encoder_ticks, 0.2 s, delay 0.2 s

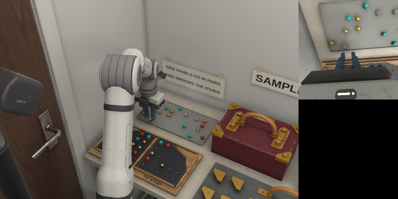R joints -20 27 103 0 51 23, 551 182 850, -1 0 -100, -4 -100 0, 20. Torso joints 373. Camera -344 -394 1849, 64 41 -65, 50 -86 -5
1817,2358,3216,2049,2623,2305,20,373

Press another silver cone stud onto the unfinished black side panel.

1815,2399,3174,2049,2620,2307,20,373
